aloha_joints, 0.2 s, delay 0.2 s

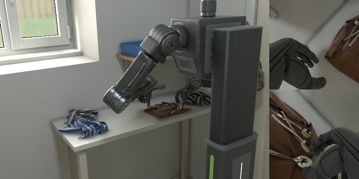R joints -5 35 -31 116 -2 -58 45, 423 -184 840, 11 1 -99, 99 4 11, 32, tips 13 18 104, 20 62 105, 6 62 105, -8 33 55, -18 33 50. L joints 21 36 -60 118 2 -60 55, 432 52 887, 14 -13 -98, -94 30 -17, 30, tips 13 -18 104, 18 -61 105, 3 -61 105, -11 -61 102, -23 -62 92. Torso joints 823. Base. Camera -828 902 1420, 82 -50 -29, -53 -85 -3
[0.359, 0.636, -1.052, 2.061, 0.033, -1.050, 0.967, 0.37, 0.013, -0.018, 0.104, 0.018, -0.061, 0.105, 0.003, -0.061, 0.105, -0.011, -0.061, 0.102, -0.023, -0.062, 0.092, -0.088, 0.618, -0.537, 2.032, -0.032, -1.013, 0.779, 0.39, 0.013, 0.018, 0.104, 0.020, 0.062, 0.105, 0.006, 0.062, 0.105, -0.008, 0.033, 0.055, -0.018, 0.033, 0.050, 0.823, 0.000, 0.000, 0.000]

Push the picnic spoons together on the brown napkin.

[0.359, 0.636, -1.052, 2.061, 0.033, -1.050, 0.967, 0.37, 0.013, -0.018, 0.104, 0.018, -0.061, 0.105, 0.003, -0.061, 0.105, -0.011, -0.061, 0.102, -0.023, -0.062, 0.092, -0.046, 0.611, -0.560, 1.978, 0.020, -1.010, 0.742, 0.41, 0.013, 0.016, 0.104, 0.020, 0.062, 0.105, 0.006, 0.062, 0.105, -0.008, 0.033, 0.055, -0.018, 0.033, 0.050, 0.823, 0.000, 0.000, 0.000]
